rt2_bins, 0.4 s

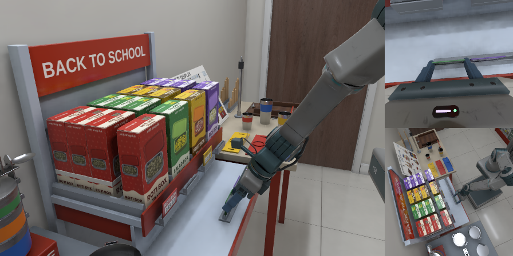R 549 95 7, 54 -7 -84, -12 -99 1, 69. Base. Camera 451 785 478, 27 -90 -35, -96 -28 -2

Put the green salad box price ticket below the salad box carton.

0 135 130 168 128 128 128 106 128 128 128
